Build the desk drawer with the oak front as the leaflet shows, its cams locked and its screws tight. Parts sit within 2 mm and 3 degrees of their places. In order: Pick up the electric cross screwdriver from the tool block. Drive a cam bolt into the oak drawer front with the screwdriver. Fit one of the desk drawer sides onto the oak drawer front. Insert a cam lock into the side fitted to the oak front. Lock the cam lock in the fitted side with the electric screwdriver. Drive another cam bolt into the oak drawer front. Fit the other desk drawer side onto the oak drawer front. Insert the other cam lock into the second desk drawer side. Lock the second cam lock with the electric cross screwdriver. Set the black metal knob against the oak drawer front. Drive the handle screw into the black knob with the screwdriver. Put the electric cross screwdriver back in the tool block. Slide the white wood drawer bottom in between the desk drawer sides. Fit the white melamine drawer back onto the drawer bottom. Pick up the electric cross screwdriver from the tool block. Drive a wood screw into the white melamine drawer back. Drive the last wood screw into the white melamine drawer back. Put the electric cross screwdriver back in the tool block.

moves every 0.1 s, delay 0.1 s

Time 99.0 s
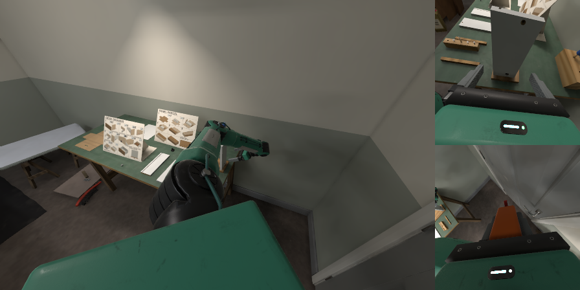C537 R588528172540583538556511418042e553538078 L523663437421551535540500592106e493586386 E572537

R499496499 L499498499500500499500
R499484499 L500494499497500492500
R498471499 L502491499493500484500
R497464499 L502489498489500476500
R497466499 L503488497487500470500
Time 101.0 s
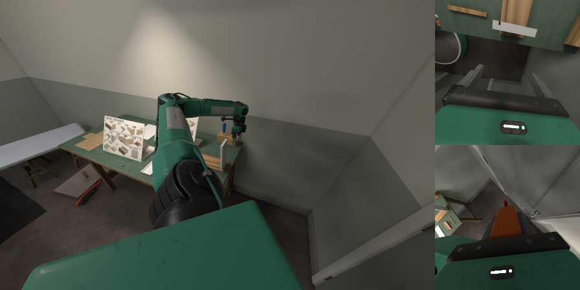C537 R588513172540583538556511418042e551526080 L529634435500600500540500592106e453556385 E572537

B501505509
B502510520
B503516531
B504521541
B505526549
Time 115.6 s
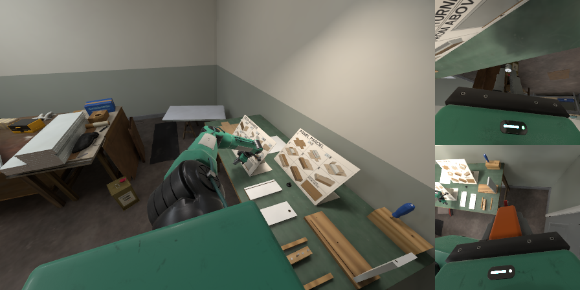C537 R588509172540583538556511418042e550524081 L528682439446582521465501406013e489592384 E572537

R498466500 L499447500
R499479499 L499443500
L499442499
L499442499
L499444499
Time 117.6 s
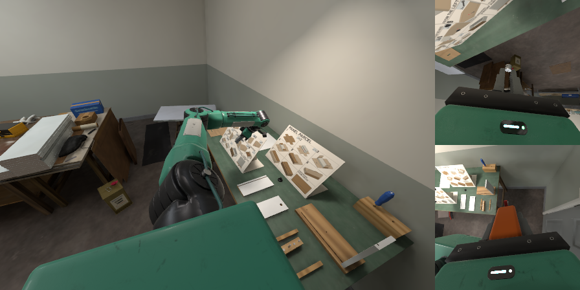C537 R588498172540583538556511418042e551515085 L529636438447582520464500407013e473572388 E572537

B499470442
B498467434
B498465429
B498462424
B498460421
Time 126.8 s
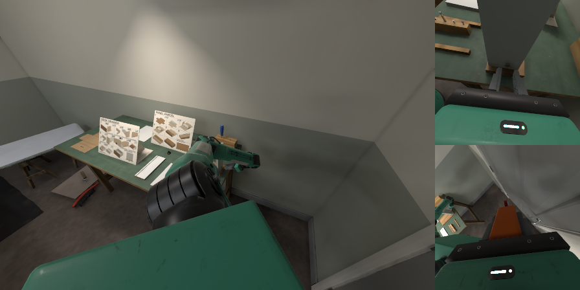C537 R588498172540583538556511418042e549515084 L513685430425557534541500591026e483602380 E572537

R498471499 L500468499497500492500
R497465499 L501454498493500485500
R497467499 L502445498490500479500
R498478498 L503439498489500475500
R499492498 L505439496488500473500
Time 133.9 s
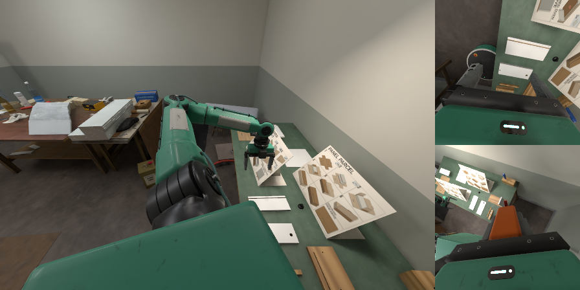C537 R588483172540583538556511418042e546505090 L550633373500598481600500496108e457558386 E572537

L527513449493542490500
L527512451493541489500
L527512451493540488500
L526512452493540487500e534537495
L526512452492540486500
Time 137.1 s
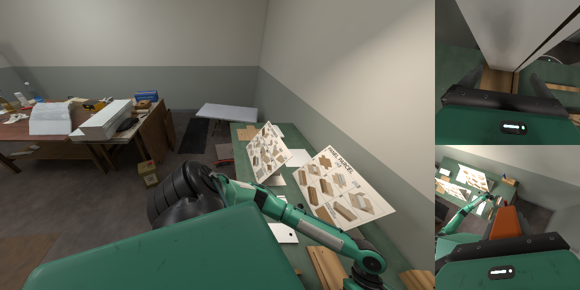C537 R588483172540583539556511418042e545505090 L614679253499577436400500502108e535632337 E572537

hold
L500511494
L501522487
L501524485
L501520486500499499500
L500516489
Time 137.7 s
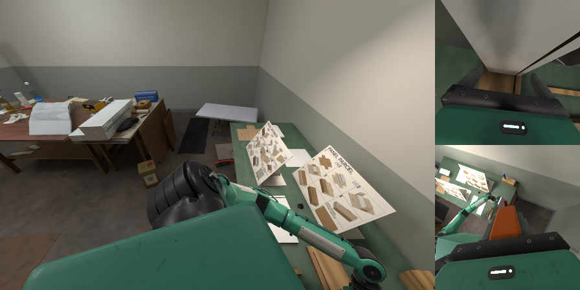C537 R588483172540583539556511418042e545505090 L615687248499577436400500502108e536634332 E572537

L499511492
L499505496
hold
hold
L499499500499500500460
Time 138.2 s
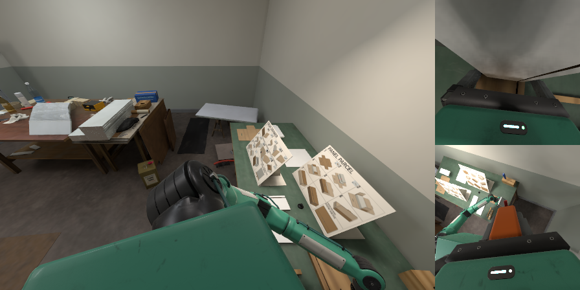C537 R588483172540583539556511418042e545505090 L615692245500577436400501501108e536636328 E572537

L499499500499500500460
L499499501500500500460
L499498501500500500490
L499498501500500500490
L499498501500500500490
hold
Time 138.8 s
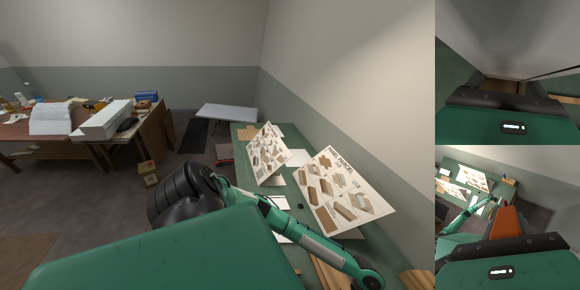C537 R588483172540583539556511418042e545505090 L615692244499576436400500501090e536636328 E572537

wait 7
R509505495504502503500
R522513488509504508500
R534522480513506512500 L500498501
R539527477516508515500
R539531477516509516500
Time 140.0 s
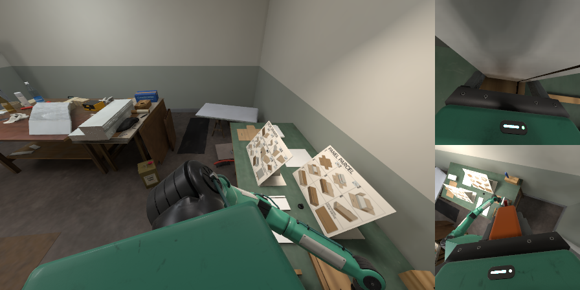C537 R597489167534582546549526417042e549513086 L615692244499576436400500501090e537636327 E572537

R537533479515508515500
R535536481515508515500
R533539482515509515500
R532543483514509516500
R530544485513508516500
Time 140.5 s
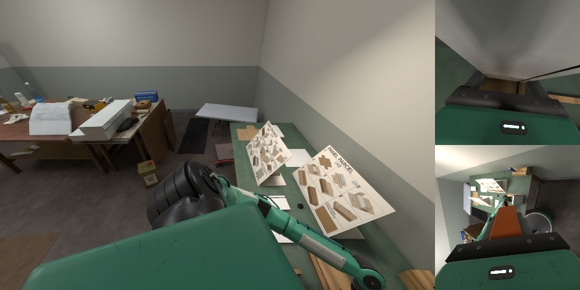C537 R618508155519573565523561425042e555534080 L615692245500576436400500501090e536636328 E572537

R528546487513508515500
R526548489512508515500
R523550491512507515500
R521551493511507515500
R518553495511507516500
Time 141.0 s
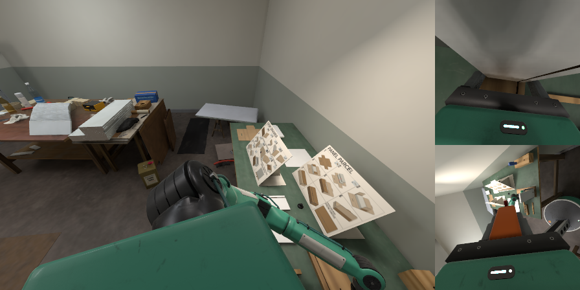C537 R634535148509560580492580441042e556553077 L615692245500577436400500501090e536636328 E572537

R515553497510507516500
R513555499510507515500
R511556501509507515500e497510499
R508557503509506516500e497503499
R506557505508506516500e500498500
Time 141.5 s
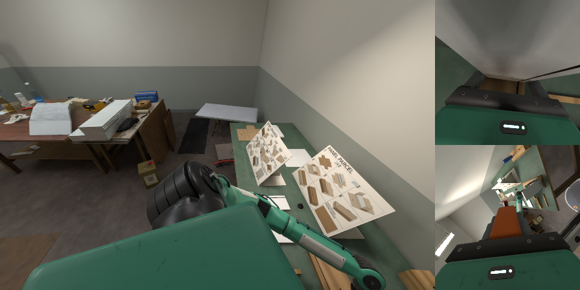C537 R644565147504545589461583460042e554566077 L615692245499577436400500501090e536636328 E572537

R503556508508506515500e504494501
R501553509507505514500
R499534506504504509500
R498514503502502504500
R497504502501501502500
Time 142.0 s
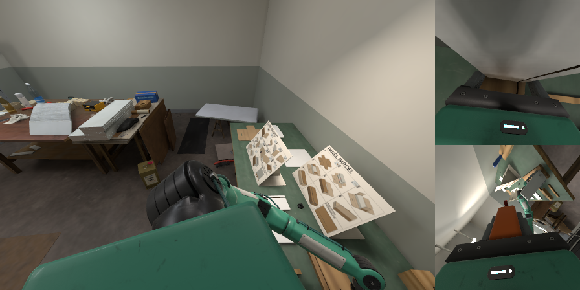C537 R647594150502533594437574476042e555563077 L615692245499577436400500501090e536636328 E572537

R496502501
R496503500500501501500
R496503500501501502500e501499501
R497504502e506489502
R498503504501500501500e505488501
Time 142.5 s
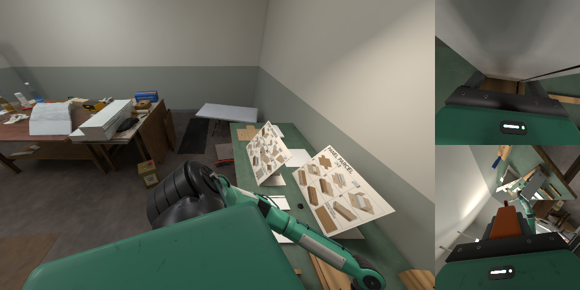C537 R647597150503532595434572478042e555563077 L615692245500577436400500501090e536636328 E572537

R497503504501500501500e503493501
R497504503501500502500e501521501 Le502501499
R498502502
R498504504501499502500
R497507507502499503500
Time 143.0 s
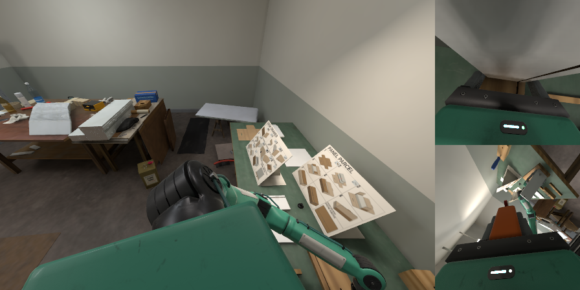C537 R647599150503531595433571479042e555564077 L615691245499577436400500501090e536636328 E572537

R496507507
R496505504501500501500e500515502
R496503502500501501500e500515502
R496503502501501502500e500515502
R497504502e500514502
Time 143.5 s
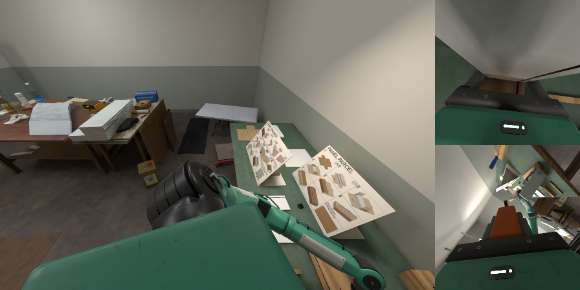C537 R646603152502529596430569480042e555572078 L615692245499576436400500501090e536636328 E572537

R497504502501501501500e500513502
R496510504501501503500e500522504
R493529510504502509500e497548510
R490547517506503513500e493573519
R488555522507504515500e489578526
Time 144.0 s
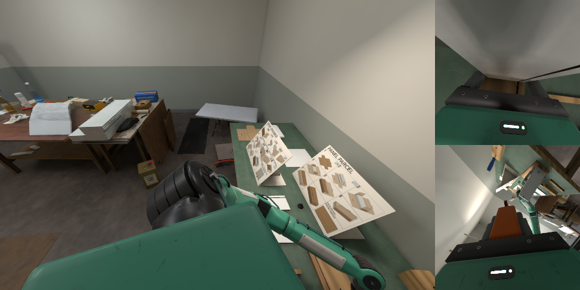C537 R646611154502527596425564484042e555583079 L615692245500576436400500501090e536636328 E572537

R486553523506504515500e490559524
R483552525505503516500
R481549526505503515500
R479548528505503515500
R477547529504502515500
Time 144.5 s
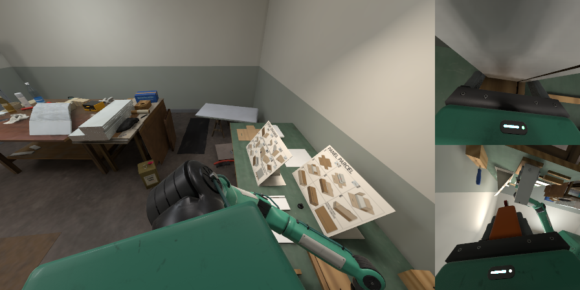C537 R639640167502516599409540495042e548612091 L615692245499576436400500501090e536636328 E572537

R475546531504501515500
R473544532504501514500
R472542533504501514500e491524518
R471541534504501514500e492523519
R474542534503501512500
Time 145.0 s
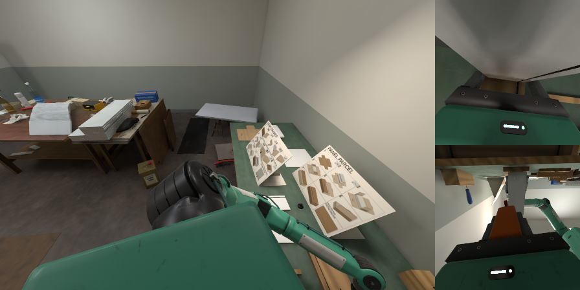C537 R626666183501508600401514500042e543627100 L615692245500576436400500501090e536636328 E572537

R478542532502500509500
R487534525
R495524516
R498512507499500500500
hold
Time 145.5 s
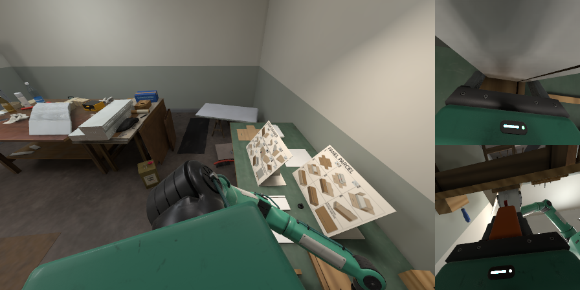C537 R617686198501504600400500501042e541638112 L615692244499576436400500501090e536636328 E572537

R499498500
hold
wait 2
R500497501
R500497503
R500497503
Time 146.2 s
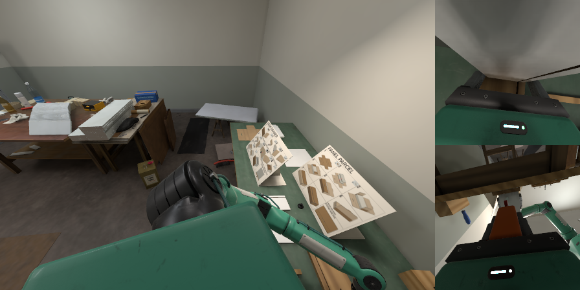C537 R618687198501505600400500501042e541638113 L615692244499577436400500501090e536636328 E572537

hold
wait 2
L499499501
L499500501
L499501501
hold
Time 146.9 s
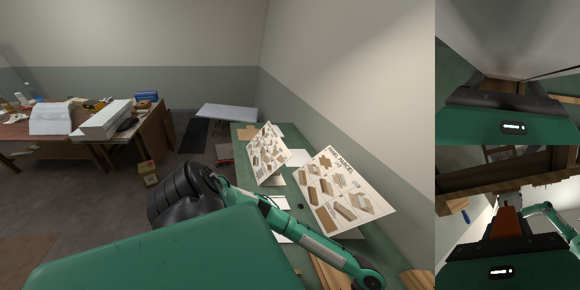C537 R618686199501505600400500501042e542638113 L615692244499576436400500501090e536636327 E572537

hold
R500500510
R501501519
R500501521
R500500517
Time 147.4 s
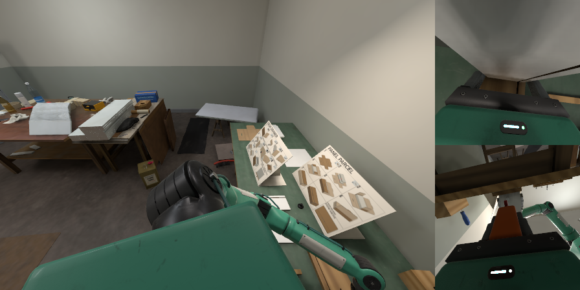C537 R619687204501505600400500501042e543640115 L615692245500576435400500501090e536636327 E572537

R500499512
R499498508
hold
hold
hold
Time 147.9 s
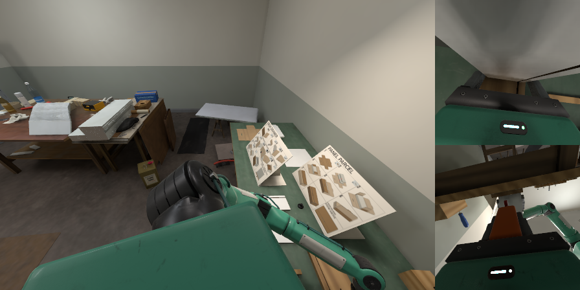C537 R619687208501505600400500501042e543642118 L615692244500576435400500501090e536636327 E572537

R499499501
hold
R499498502
R499498502
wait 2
R499498502
hold
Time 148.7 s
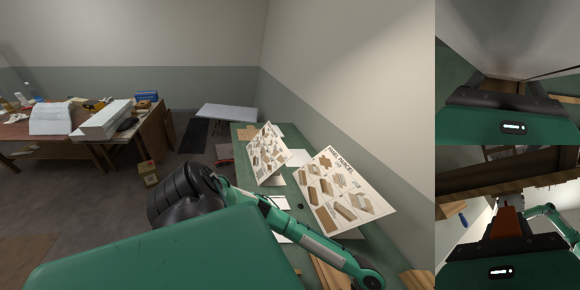C537 R619688209501505600400500501042e543642118 L615692244500576435400500501090e536636327 E572537

hold
R499499501
R499499502
hold
R500499501500500500500
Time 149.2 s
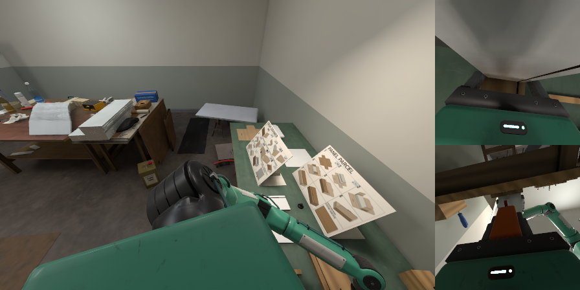C537 R619687209500505600400500500042e543642119 L615692244500576435400500501090e536636327 E572537

hold
R499498501
hold
hold
R499499502
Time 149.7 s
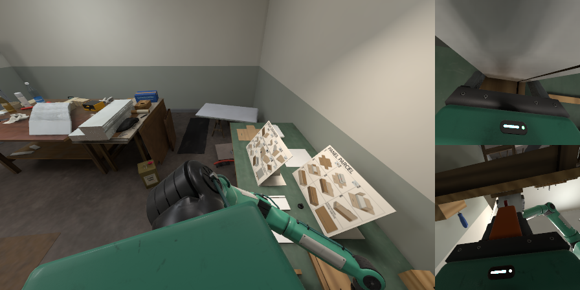C537 R619687209500505600400500500042e544642119 L615692245500576435400500501090e536636327 E572537

R499499503
hold
R499499503
R499499503
R499499503
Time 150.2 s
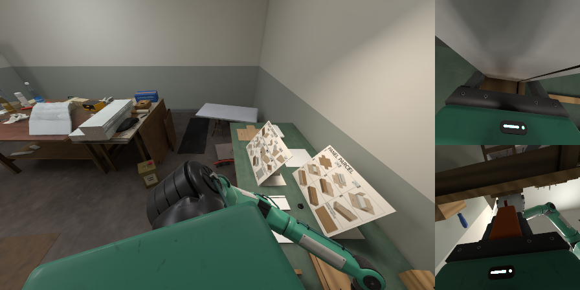C537 R619688210500504600400500500042e544642119 L615692245500576435400500501090e536636327 E572537

hold
R499498504
L498500500
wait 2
R499499503
R499499506
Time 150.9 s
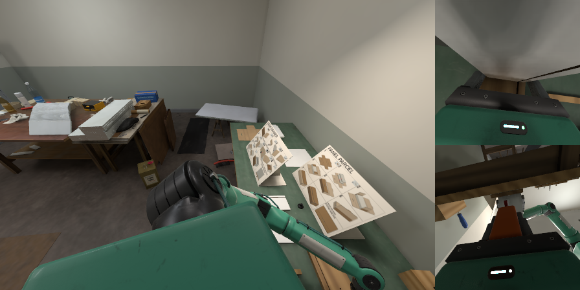C537 R619688210500504600400500500042e544642119 L615692245500576436400500501090e536636328 E572537

R499499509
R499499511
R499499512
R499499512
R499499511
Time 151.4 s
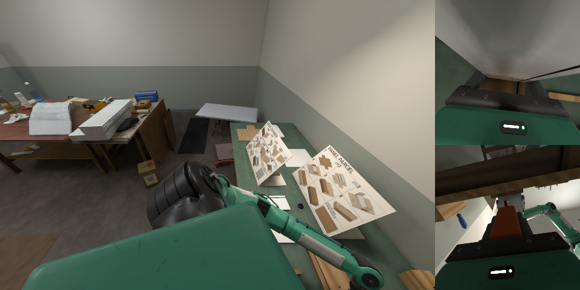C537 R619688212500504600400500500042e544643120 L615692246500577436400500500090e536636328 E572537

R498499512
R498499514
R498499514
R498499514
R498499514
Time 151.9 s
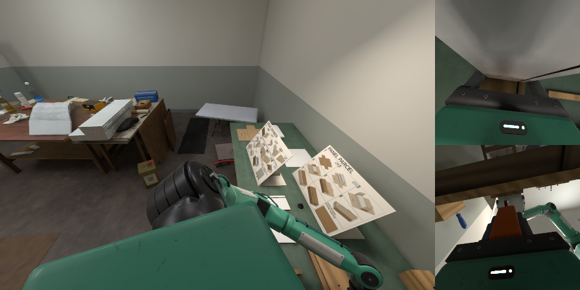C537 R619688213500504600400501500042e544643121 L616692247500577436400500500090e536636329 E572537

R498499514
hold
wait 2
R498499514
R498499515
hold
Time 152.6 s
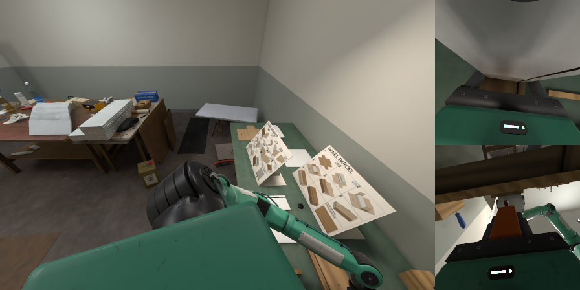C537 R619688214500504600400502500042e544644122 L616692248500577436400500500090e536636329 E572537

R498499515
R498499515
hold
R498499516
hold
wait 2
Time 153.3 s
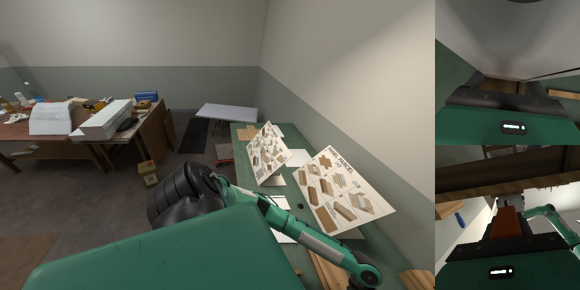C537 R619688214500504600400503500042e544644122 L616692248500577436400500500090e536635329 E572537

hold
hold
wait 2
R497499509 L497500487499501499518
R497498501
R498498482 L498501491
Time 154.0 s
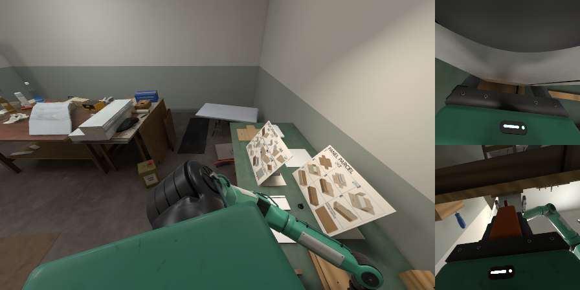C537 R619688214501504600400501500041e544644122 L615692246500576435400501501107e536636329 E572537

R499497464
R499497472
R499498488
hold
L499498502
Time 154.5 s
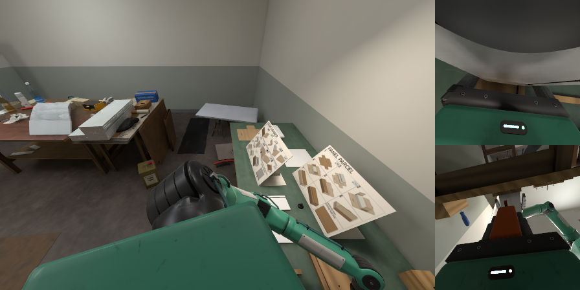C537 R619687204500505600400500500042e542641117 L615692245500576435400501501108e536636328 E572537

L499488509
L499477516
L499471518
L498472516
L498482509
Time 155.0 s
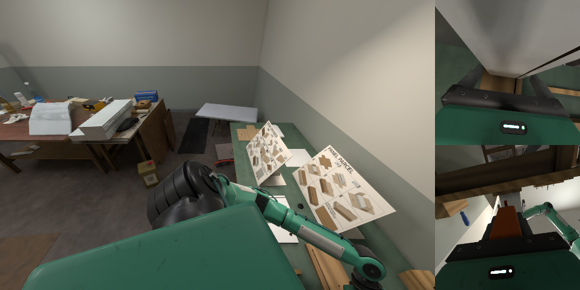C537 R619687204500505600400500500042e542641117 L615684250500577436400501501108e535634333 E572537

L499493503
hold
hold
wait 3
L498500501
hold
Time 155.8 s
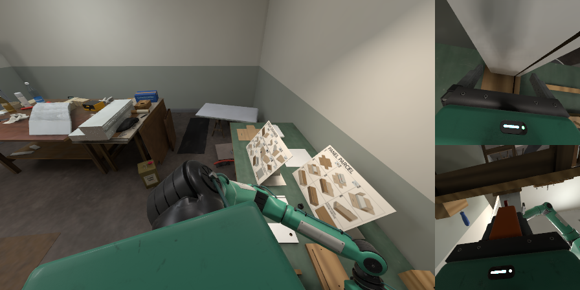C537 R619687204500505600400500500042e542641116 L615680252500577436400501501108e535632335 E572537

hold
L499499500
hold
L497496506
L494491517
L490485529e490490523
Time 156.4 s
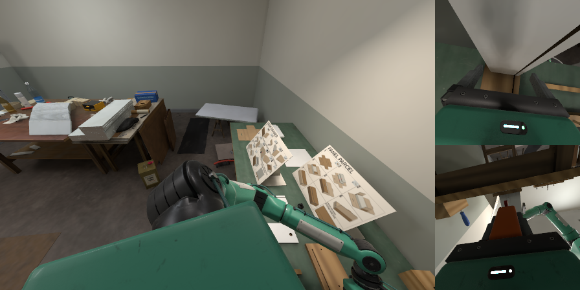C537 R619687204500505600400500500042e542641117 L614679254500577436400501501108e534632336 E572537

L487480537
L485477542
L485477543
L487479538
L489484529
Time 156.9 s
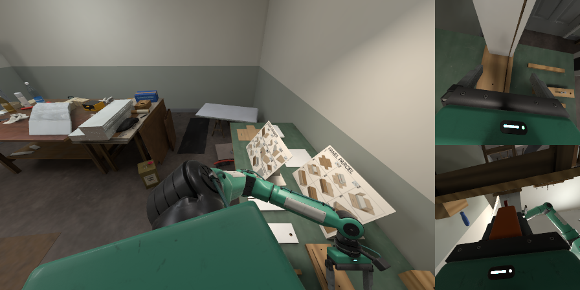C537 R619688204500505600400500500042e543641116 L608669274500577436400501501108e526627351 E572537

R499498500 L493490518
L497496507
hold
L499499500
hold
E492505
